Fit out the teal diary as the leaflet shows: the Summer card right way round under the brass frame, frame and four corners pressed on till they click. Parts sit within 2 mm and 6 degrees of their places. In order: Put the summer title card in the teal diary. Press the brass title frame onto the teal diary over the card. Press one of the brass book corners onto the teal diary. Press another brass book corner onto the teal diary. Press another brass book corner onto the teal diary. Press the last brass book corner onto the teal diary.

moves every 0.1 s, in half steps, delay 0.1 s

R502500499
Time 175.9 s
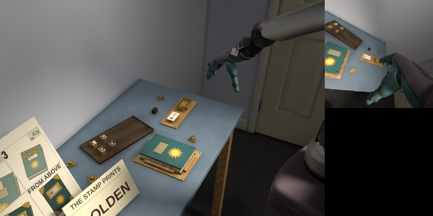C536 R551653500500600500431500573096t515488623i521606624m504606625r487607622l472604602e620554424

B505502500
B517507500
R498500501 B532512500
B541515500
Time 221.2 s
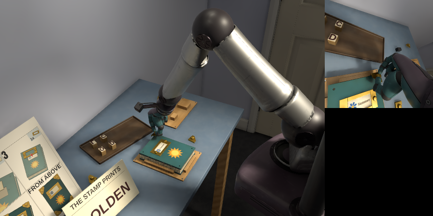C536 R495711501504599483462517591002t517534606i519558608m507544566r490542559l479541553e532582444

R505502492504500502500
R505502492508500502500
R507504491514500503500m500500501
R507504491516502504500i501495497
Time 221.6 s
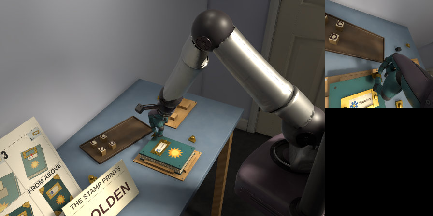C536 R495711500503599485462515591002t517534606i519558608m507544566r490542559l479541553e531582442

R503502493520500507500i501496497m500500499
R504502495520500507500m500500499
R502504496517500506500t501504498i501495497
Ri501494497m500500499r500501499l500501499
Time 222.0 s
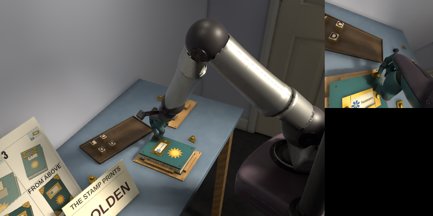C536 R495712500500600496462504592002t517534606i519558608m507544566r490542559l479541553e527585434

Rt501505498m500501498r499501498
Ri501493497l500501498
Rt501506498m500501498r500501498
Ri501492496
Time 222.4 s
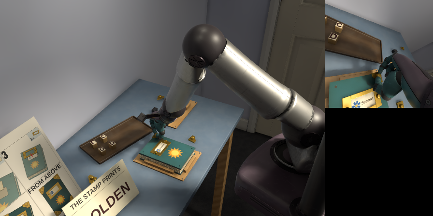C536 R495712500499600499462500593003t518534606i519558608m507545564r490543557l478542552e525587430

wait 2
R503508498
R503512498
R503518498
R503522498
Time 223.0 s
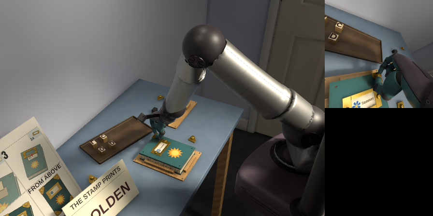C536 R495712500499600500462500592003t518534606i519558608m507545563r490543556l478542551e525587430

R503522498
hold
R502510499
R502502499
R502496499
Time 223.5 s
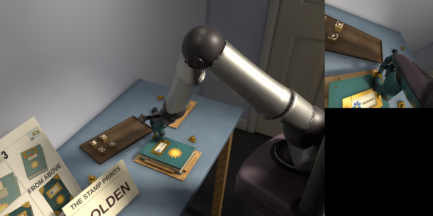C536 R495713500498600500462500592003t518534606i519558607m507545563r490543556l478542551e525588431

R502492499
R502490499
R502488499
hold
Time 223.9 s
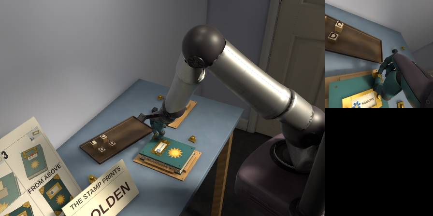C536 R495713500499600499462500592003t518534607i518558608m507545563r490543556l478542551e525587431

hold
hold
hold
R503500501t500505497i501495497
R501502502t500502499i500498499
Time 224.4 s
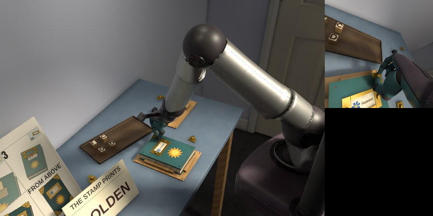C536 R495712500499600499462500592003t518533607i518558608m507545563r490543556l478542551e526586430

Rt500499500i500501500
R502494503t500497500i500503500
R503472510t500494500i499506500
R504450523500498500500t500493501i499507500m500499505r500498503l500499501
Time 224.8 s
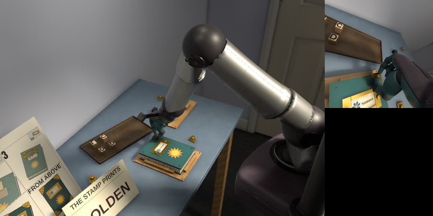C536 R495712500499600499462500592006t518531607i518559608m507545563r490543556l478542551e525587431

R507444561500496500500t500498500m500499506r500499503l501498505
R506452604500494500500m500500506r500498507l500499504
R507470640500492500500t500502499m500500506r500500504l500499503
R508484661500490500500m500499505r500500504l500500502
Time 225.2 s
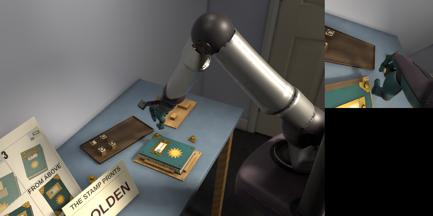C536 R495704510499600499460500592012t518528607i517565608m507545569r490541561l479540555e530582437

R510490671500490500500r500500502
R509494674503490501500m500500502l500500502
R510496676503490501500r500500502
R510496676501490502500r500500502l500500502
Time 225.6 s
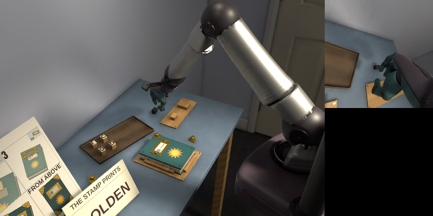C536 R496703537500600499455501589011t518529606i517566608m507544574r490541564l478540557e538583461

R511500673501490502500r500499501
R511504666501490502500r500499501
R511518643501492502500
R509532616501494502500l501499501
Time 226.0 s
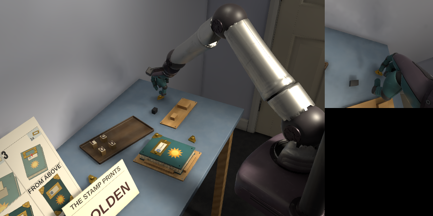C536 R497704564500600500450501586011t518529606i517566608m507544574r490540566l478540559e549593483

R507548578
R502554543
R501542518
hold
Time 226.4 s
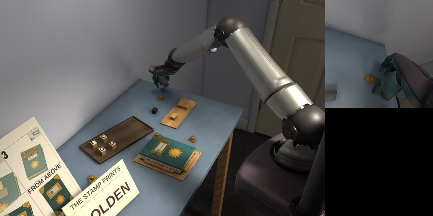C536 R497711577500600499448501585011t518529606i517566608m507544574r490540566l479539560e553605494

hold
hold
hold
hold
R501518497
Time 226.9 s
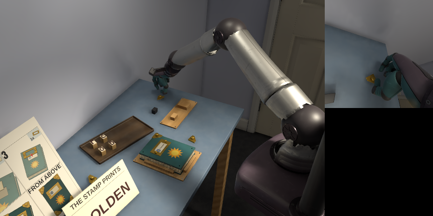C536 R497713577500600500448500585011t518529606i517566608m507544574r490540566l479539560e553608495

R502536496
R502546496
R503542498
R503528498
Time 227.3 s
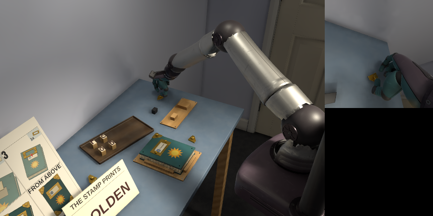C536 R497717577500600500448500585011t518529606i517566608m507544574r490540566l479539560e552611496

hold
hold
hold
hold
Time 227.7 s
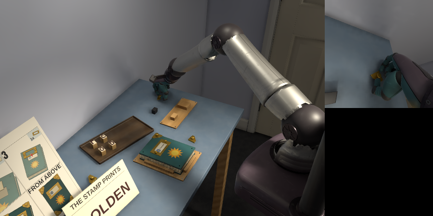C536 R498721577500600500448500585011t518529606i517566608m507544574r490540566l479539560e552613497

Rt500505500i501494499
hold
hold
Ri501495500
hold
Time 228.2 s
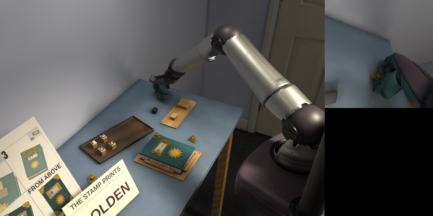C536 R498721577500600500448500585004t518533606i518560607m507544574r490540566l479539560e552613497

Rt500497500i499500500
R502498499500498500500t500500498i500499498m500500499r500500499l500500499
Rt500503497i500497497m500500497r500500497l500500497
R502496499t500507497i501494497
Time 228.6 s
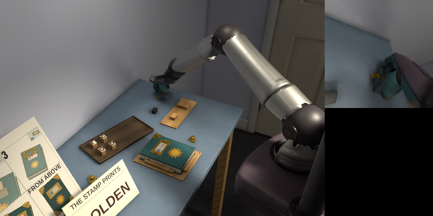C536 R498721577500600500448500585005t518531606i518559608m507544574r490540566l479539559e552613497

R502478499m500500497r500500497
R501456497i501494498m500500497r500500497l501501497
R498426489500498500500m500500497
R496406474500492500500t501504499m500500497r500500497
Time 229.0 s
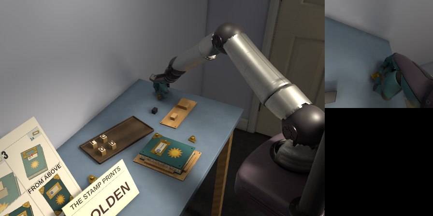C536 R498718577500600500447500585002t517534606i518558607m507544570r491540562l479539556e553611497

R491408435499478498500t501502499i501496498m500500497r499500497l500500498
R485426397498466497500t500501500i500497499m500500497r499501498l500501498
R479454363495454496500
R475476345494448494500t500502499i501496498r500502500l500501500
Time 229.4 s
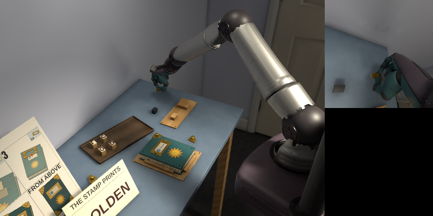C536 R497705569500600500440500580002t518534606i518558608m507544566r490540559l479540553e557599492

R474490336494444494500r500502499
R475494333496444493500t500503498i501495497m500500499l500500499
R474496332497444495500t500504498m500501498r500501498
R474498332497444495500t500505498i501494497l500501498
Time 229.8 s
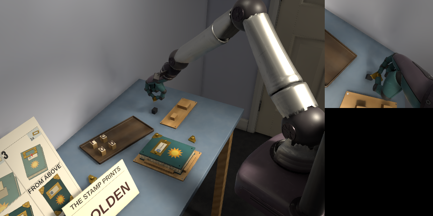C536 R493702544504600498420504560002t518534606i519558608m507544565r490542558l478541553e563589489

R474500332496444493500r500501498
R475500333496442493500t500506498i501493497
R475498333496442493500t501506497
R475498333499444494500
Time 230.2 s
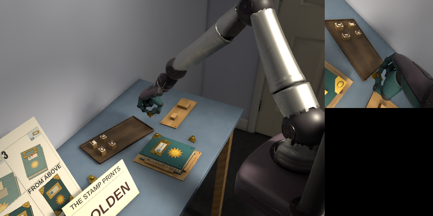C536 R488702518508600499406508533003t517534606i519558608m507545563r490543556l478542551e566584486

R476500339499446494500
R478502350499450494500
R480510370500456496500
R484518391500464496500
